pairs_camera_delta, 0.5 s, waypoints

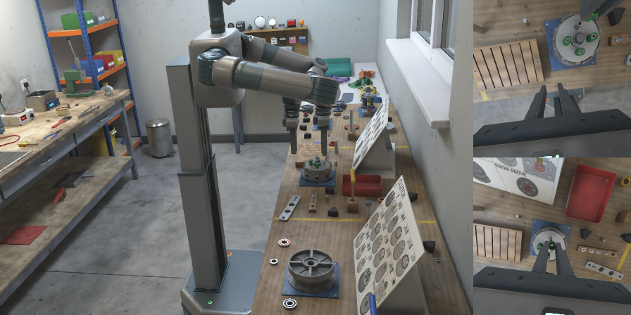R 387 -35 2014, 9 91 40, -17 41 -90, 18. L 270 -36 2139, 9 92 39, -20 40 -89, 29. Base. Camera 953, -10 -91 -40

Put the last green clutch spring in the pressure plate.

R: position x=+1 y=+4 z=+9 rotation rx=+0.5 ry=+1.6 rz=+0.5 grip=-9 | L: position x=+0 y=+0 z=-1 | base forward=+0 left=+0 turn_left=+0.0
